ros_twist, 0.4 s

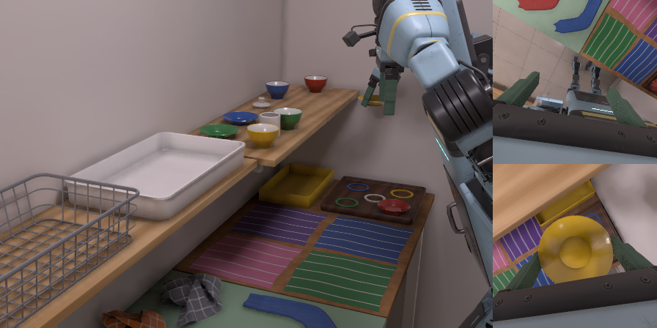R 271 -580 369, 32 -20 -93, -56 -83 -2, 106. L 313 189 542, 0 0 -100, 0 -100 0, 110. Base. Camera 451 1475 842, 11 -94 -33, -99 -12 0

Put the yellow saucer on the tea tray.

right_twist: {linear: {x: -0.064, y: -0.037, z: -0.132}, angular: {x: -0.01, y: -0.01, z: -0.13}}
right_gripper: {position: 0.102}
left_twist: {linear: {x: 0.000, y: 0.000, z: 0.000}, angular: {x: 0.00, y: 0.00, z: 0.00}}
left_gripper: {position: 0.110}
cmd_vel: {linear: {x: 0.000, y: 0.000}, angular: {z: 0.000}}
